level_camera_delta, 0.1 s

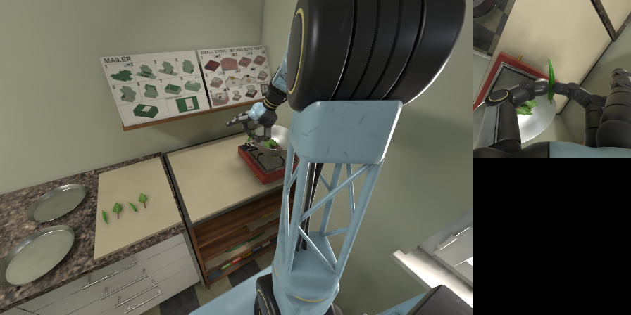R 65 439 702, -35 91 21, -78 -40 47, 4, tips 0 -17 158, 30 113 167, 0 10 160, -30 112 166. Camera 724, 0 63 78, 100 0 0

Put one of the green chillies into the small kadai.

R556500540501500501496t500502499i500500499m500495498r500500500
